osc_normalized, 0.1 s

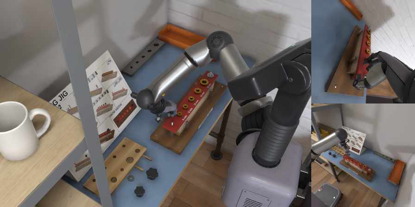R 408 -262 107, 0 -1 -100, -53 -85 1, 20, tips 13 17 90, 14 62 91, 5 36 62, -8 34 55. Base. Camera 124 531 1113, 26 -62 -74, -92 -39 0

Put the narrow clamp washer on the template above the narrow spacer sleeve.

[0.022, 0.137, -0.035, -0.001, 0.003, 0.028, 0.50, 0.000, 0.000, 0.000, 0.000, 0.000, 0.000, 0.000, 0.000, 0.000, 0.000, 0.000, 0.000, 0.000, 0.000, 0.000]
